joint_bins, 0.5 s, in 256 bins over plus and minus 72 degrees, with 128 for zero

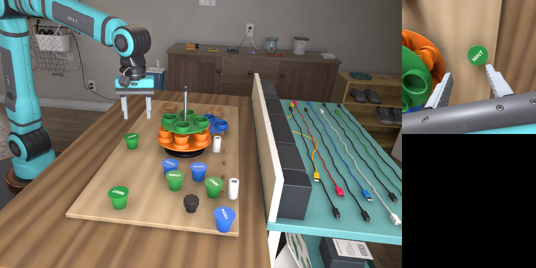R joints 28 4 99 0 77 -126, 622 -297 125, 1 0 -100, -99 -13 -1, 59. Camera 820 -1137 492, 0 89 -45, 100 2 4

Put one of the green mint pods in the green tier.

129 128 132 128 125 126 137
